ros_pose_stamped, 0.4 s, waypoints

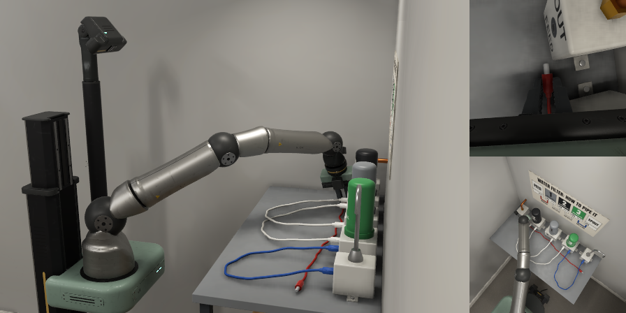R 674 442 19, 23 31 -92, 97 -10 21, 14. Base. Camera 779 -1253 593, -27 93 -25, 96 27 0
pose: {position: {x: 0.6739, y: 0.4421, z: 0.0188}, orientation: {x: -0.718, y: -0.668, z: -0.192, w: 0.035}}
gripper: {position: 0.0141}
base: {forward: 0.0000, left: 0.0000, turn_left: 0.000}

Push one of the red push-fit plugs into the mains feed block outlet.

pose: {position: {x: 0.6525, y: 0.4448, z: 0.0354}, orientation: {x: -0.740, y: -0.646, z: -0.183, w: 0.039}}
gripper: {position: 0.0000}
